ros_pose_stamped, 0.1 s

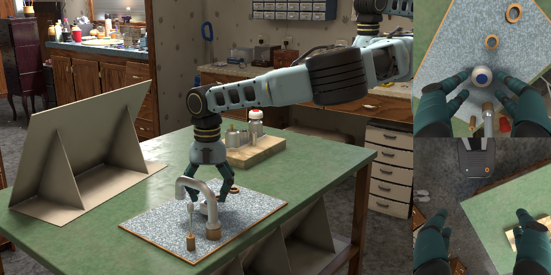R 343 60 1085, 0 0 -100, 0 100 0, 112, tips 19 -66 131, 19 66 131, -19 66 131, -19 -66 131. L 236 613 902, 0 0 -100, -50 -87 0, 47, tips 18 32 131, 19 -31 131, -19 -31 131, -19 31 131. Base. Camera -618 1008 1356, 86 -40 -32, -43 -90 -3
right_pose: {position: {x: 0.3429, y: 0.0605, z: 1.0849}, orientation: {x: 0.000, y: -1.000, z: 0.001, w: 0.001}}
right_gripper: {position: 0.1117}
right_thumb: {thumb_x: 0.0186, thumb_y: -0.0658, thumb_z: 0.1312}
right_index: {index_x: 0.0186, index_y: 0.0657, index_z: 0.1312}
right_middle: {middle_x: -0.0186, middle_y: 0.0657, middle_z: 0.1312}
right_ring: {ring_x: -0.0186, ring_y: -0.0657, ring_z: 0.1312}
left_pose: {position: {x: 0.2356, y: 0.6135, z: 0.9024}, orientation: {x: -0.966, y: 0.258, z: 0.000, w: 0.000}}
left_gripper: {position: 0.0468}
left_thumb: {thumb_x: 0.0184, thumb_y: 0.0318, thumb_z: 0.1314}
left_index: {index_x: 0.0186, index_y: -0.0312, index_z: 0.1310}
left_middle: {middle_x: -0.0186, middle_y: -0.0313, middle_z: 0.1310}
left_ring: {ring_x: -0.0186, ring_y: 0.0313, ring_z: 0.1309}
base: {forward: 0.0000, left: 0.0000, turn_left: 0.000}

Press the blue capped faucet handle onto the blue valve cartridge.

right_pose: {position: {x: 0.3431, y: 0.0607, z: 1.0848}, orientation: {x: 0.000, y: -1.000, z: 0.001, w: 0.001}}
left_pose: {position: {x: 0.2361, y: 0.6135, z: 0.8978}, orientation: {x: -0.966, y: 0.258, z: 0.000, w: 0.000}}
left_gripper: {position: 0.0469}
left_thumb: {thumb_x: 0.0184, thumb_y: 0.0320, thumb_z: 0.1314}
left_middle: {middle_x: -0.0186, middle_y: -0.0309, middle_z: 0.1310}
left_ring: {ring_x: -0.0186, ring_y: 0.0316, ring_z: 0.1310}
base: {forward: -0.0002, left: 0.0001, turn_left: 0.000}
